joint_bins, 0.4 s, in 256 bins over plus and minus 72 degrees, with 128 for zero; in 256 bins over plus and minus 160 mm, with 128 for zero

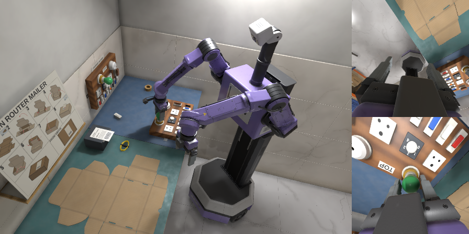R joints 146 -15 -15 115 45 -44 163, 453 -286 99, 0 0 -100, 5 100 0, 53. L joints 148 2 19 80 12 -83 44, 554 141 273, 0 0 -100, 0 -100 0, 94. Torso joints 722. Base. Camera 991 684 1162, -41 -60 -69, -86 50 7

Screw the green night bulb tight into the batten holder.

131 142 136 128 101 134 73 143 128 128 128 128 128 128 128 255 129 128 128 128
